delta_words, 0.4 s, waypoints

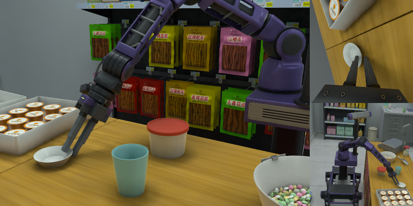R -214 339 724, -49 81 -33, 66 59 47, 16. Camera 361, 0 29 96, 100 0 0

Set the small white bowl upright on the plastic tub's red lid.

R right 0 close 16
